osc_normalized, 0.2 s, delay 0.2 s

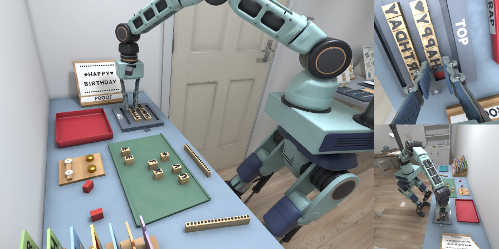R 589 -303 42, 0 0 -100, 96 29 0, 23. Base. Camera 546 547 427, -21 -85 -48, -98 19 9

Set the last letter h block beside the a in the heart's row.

[0.000, 0.000, 0.003, 0.000, 0.000, 0.000, 0.45, 0.000, 0.000, 0.000]
